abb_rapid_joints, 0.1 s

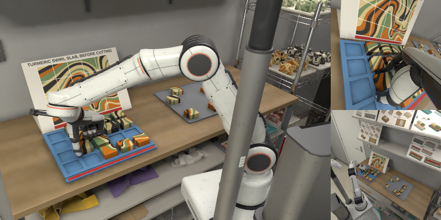R joints -69 28 90 -64 85 89, 395 502 39, 0 0 -100, 88 -47 0, 44, tips 21 21 177, 22 110 178, 9 62 94, -14 60 83, -31 57 76. Torso joints 461. Base. Camera -507 507 724, 80 -29 -52, -32 -95 4
MoveAbsJ [-69.2,28.5,90.1,-63.5,85.0,88.8], vmax, fine, tool0;
g_MoveTo 43.7;
Set_thumb [21.4,21.3,177.0];
Set_index [21.5,110.4,178.0];
Set_middle [8.9,62.3,94.2];
Set_ring [-13.9,59.6,83.5];
Set_little [-30.6,57.4,76.0];
Set_torso [460.7];
Set_base [0.0,0.0,0.0];

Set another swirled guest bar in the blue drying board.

MoveAbsJ [-69.1,28.5,90.1,-63.5,85.0,88.8], vmax, fine, tool0;
g_MoveTo 44.9;
Set_thumb [21.3,20.3,177.0];
Set_index [21.6,111.4,178.0];
Set_middle [8.8,62.3,95.3];
Set_ring [-14.0,59.8,83.2];
Set_little [-30.1,57.2,76.6];
Set_base [-0.1,0.1,0.0];
